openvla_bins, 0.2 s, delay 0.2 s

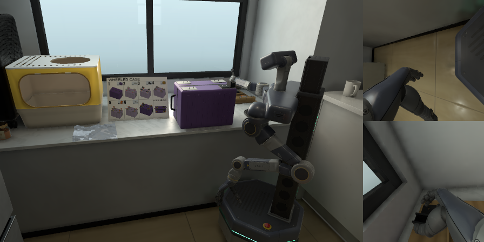R 487 -334 2310, -26 14 96, 96 -9 27, 54, tips 15 12 125, 23 81 126, 6 81 125, -10 40 66, -21 39 60. L 267 447 1372, 22 97 -5, 80 -21 -56, 96, tips 15 12 123, 21 -106 124, 4 -106 125, -13 -107 122, -28 -104 102. Base. Camera 1392, 3 -91 -41

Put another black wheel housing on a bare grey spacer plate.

128 128 128 128 128 128 143 128 128 128 128 128 128 128 128 128 128 128 128 128 128 128 128 128 128 128 128 128 255 128 128 128 128 128 128 128 128 128 128 128 128 128 128 128 128 128 128
